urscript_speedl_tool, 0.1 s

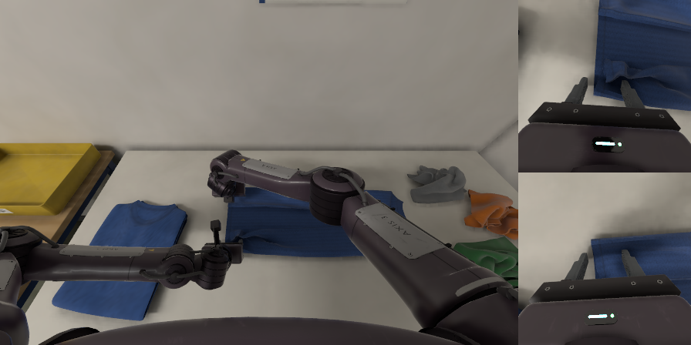R -100 658 439, 5 91 42, 100 -5 0, 63. L -98 657 239, 4 82 58, 100 -6 0, 62. Base. Head 0 50. Camera 1481, 0 77 64, 100 0 0

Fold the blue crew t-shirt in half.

speedl(in_tool([-0.007, -0.001, 0.019, 0.00, 0.00, 0.00]), a=5) # right
rq_move(109) # right
speedl(in_tool([-0.015, -0.006, 0.016, 0.00, 0.00, 0.00]), a=5) # left
rq_move(110) # left
set_base([0.000, 0.000, 0.00])
set_head([0.00, 0.00])
